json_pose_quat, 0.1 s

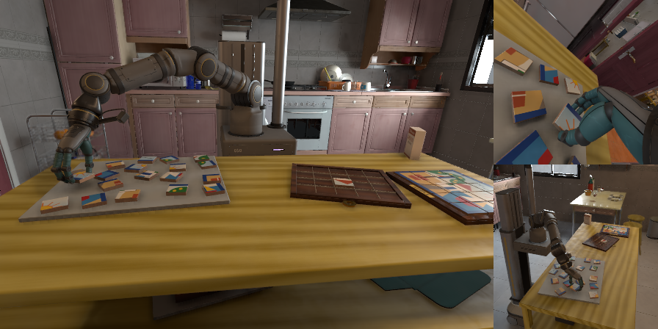R 511 -448 860, 1 -1 -100, 94 -35 1, 41, tips 13 11 105, 18 65 105, 3 65 105. Base. Camera 1129 -132 1095, -94 12 -33, 12 99 2
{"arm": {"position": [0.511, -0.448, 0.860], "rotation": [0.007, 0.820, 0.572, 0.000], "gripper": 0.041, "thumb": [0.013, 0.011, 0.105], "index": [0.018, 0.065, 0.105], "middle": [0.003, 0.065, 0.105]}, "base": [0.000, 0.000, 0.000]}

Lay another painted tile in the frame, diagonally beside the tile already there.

{"arm": {"position": [0.517, -0.402, 0.879], "rotation": [0.006, 0.820, 0.572, 0.000], "gripper": 0.026, "thumb": [0.013, 0.016, 0.104], "index": [0.018, 0.063, 0.106], "middle": [0.003, 0.063, 0.104]}}
